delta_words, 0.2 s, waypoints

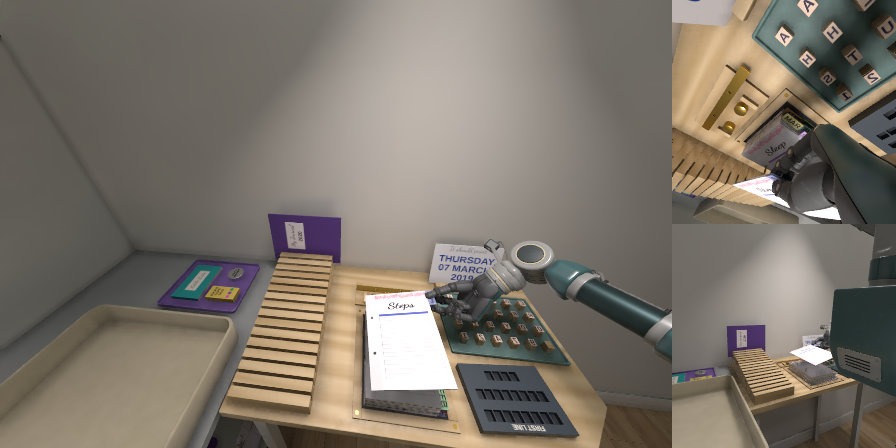R 227 446 355, -99 9 5, 8 99 -14, 0, tips 14 39 124, 23 51 126, 6 53 125, -10 43 56, -22 41 51. Base. Camera 579, 0 55 84, 100 0 0

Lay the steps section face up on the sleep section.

R down 18 cw 2 tipright 1t505524490i498490496m499488494r500499500l501499501 B500500500
